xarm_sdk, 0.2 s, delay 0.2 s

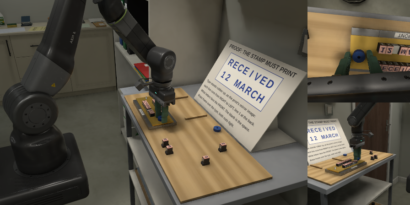R 484 45 47, 0 0 -100, -8 100 0, 34. Base. Camera 108 -727 554, 36 81 -46, 91 -41 0
arm.set_servo_cartesian([484.0, 45.0, 46.6, -179.9, -0.1, -175.4])
arm.set_gripper_position(265)
base.move(0.0, 0.0, 0.0)

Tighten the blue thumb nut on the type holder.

arm.set_servo_cartesian([483.7, 44.8, 47.0, -180.3, -0.1, -185.8])
arm.set_gripper_position(150)
base.move(0.1, 0.0, 0.0)
